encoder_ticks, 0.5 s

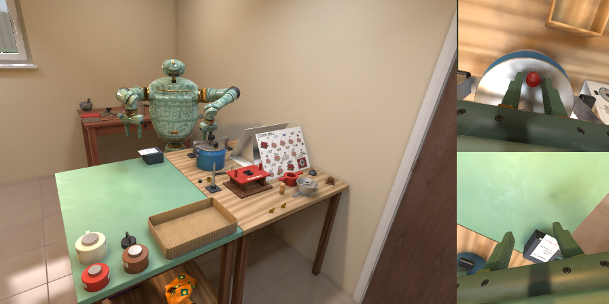R joints 110 17 -96 41 -120 117 5, 658 -218 252, 0 0 -100, -35 -94 0, 62. L joints 120 40 -120 93 141 -90 97, 506 223 171, -14 -7 -99, -43 91 0, 31. Torso joints 281. Base. Camera 2146 56 782, -90 18 -39, 17 98 6
3298,2244,951,2512,683,3378,2105,62,3412,2501,683,3112,3647,1019,3150,31,281,0,0,2048

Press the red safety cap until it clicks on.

3298,2244,951,2511,683,3378,2104,62,3459,2515,673,3206,3538,1060,3229,31,281,0,0,2048
